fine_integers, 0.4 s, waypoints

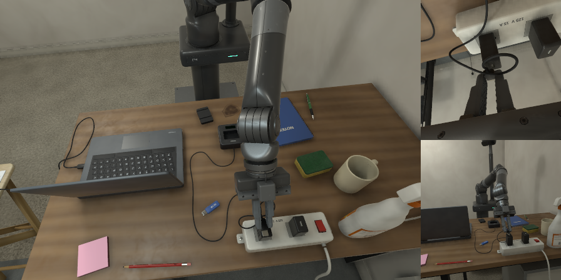R 922 68 119, 64 1 -77, -1 100 0, 14. Camera 1048 -45 632, -59 2 -81, 10 99 -4
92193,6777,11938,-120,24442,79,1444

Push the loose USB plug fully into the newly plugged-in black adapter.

92613,6772,11422,-123,24410,86,25
